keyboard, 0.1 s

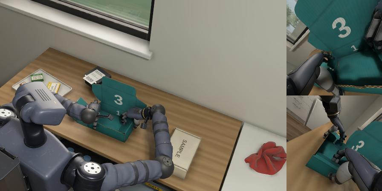R 34 1325 1125, -17 98 9, -87 -20 45, 38, tips 14 21 124, 24 74 125, 6 74 124, -10 41 61, -22 40 55. L -141 1327 1167, 1 98 22, -3 22 -98, 96, tips 14 13 121, 21 -110 121, 4 -122 117, -13 -110 120, -28 -107 101. Base. Camera 2160, 6 70 71, 100 -8 0

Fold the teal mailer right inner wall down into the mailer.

R> x15 L> index 0 0 -1
